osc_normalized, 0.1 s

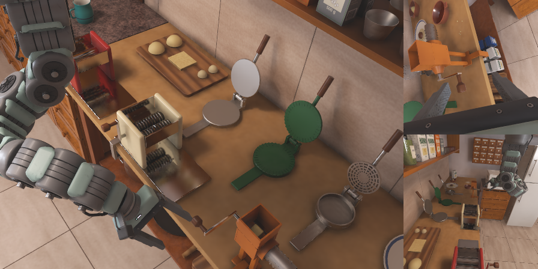R 237 -394 223, 59 -25 -77, -81 -13 -58, 85. Base. Camera 49 -804 1065, 35 58 -74, 88 -47 5

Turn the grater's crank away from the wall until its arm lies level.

[-0.033, -0.016, 0.013, -0.001, 0.049, 0.011, -0.55, 0.000, 0.000, 0.000]
